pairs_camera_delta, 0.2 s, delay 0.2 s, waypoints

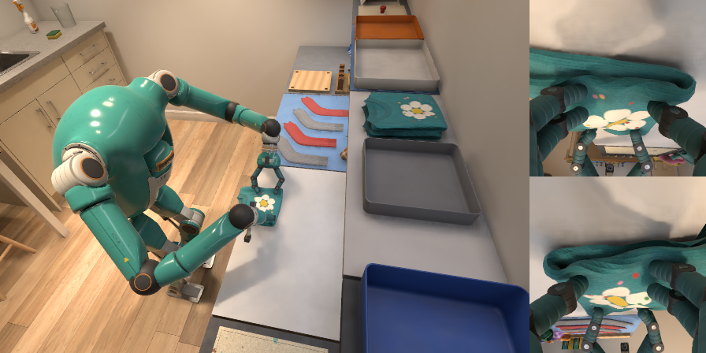R -19 140 1055, 19 12 97, -97 -10 21, 52, tips 0 -35 145, 12 35 147, -12 34 146. L 8 52 1136, -7 99 14, 97 10 -20, 52, tips 0 35 145, 12 -34 147, -12 -34 146. Base. Camera 877, -7 -70 -71

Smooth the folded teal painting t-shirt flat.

R: position x=+0 y=+1 z=+1 grip=+2 thumb thumb_x=+0 thumb_y=+0 thumb_z=+0 index index_x=+0 index_y=+2 index_z=+1 middle middle_x=+0 middle_y=+0 middle_z=+0 | L: position x=+0 y=-2 z=-2 grip=+17 thumb thumb_x=+0 thumb_y=+11 thumb_z=+0 index index_x=+0 index_y=-14 index_z=+1 middle middle_x=+0 middle_y=-11 middle_z=+0 | base forward=+0 left=+0 turn_left=+0.0
